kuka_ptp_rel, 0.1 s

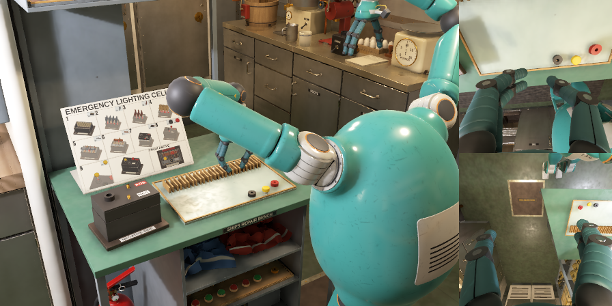R joints 156 80 -104 92 135 -115 -44, 328 -271 457, 0 0 -100, 0 100 0, 126, tips 0 -75 146, 12 74 147, -12 74 147. L joints 121 72 -107 119 -69 71 -41, 386 204 139, -1 1 -100, -23 -97 -1, 31, tips 0 27 145, 12 -21 146, -12 -21 146. Torso joints 481. Base. Camera -717 938 843, 75 -49 -45, -55 -84 -1

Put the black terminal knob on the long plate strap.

R: PTP_REL {A1 -0.10, A2 -0.04, A3 -0.03, A4 -0.04, A5 -0.02, A6 0.05, A7 -0.06}
L: PTP_REL {A1 -0.70, A2 -2.90, A3 0.21, A4 -0.03, A5 -0.69, A6 -1.34, A7 -2.85}
L: GRIP(20.0)
L: SET_thumb({thumb_x 0.0, thumb_y -0.9, thumb_z 0.1})
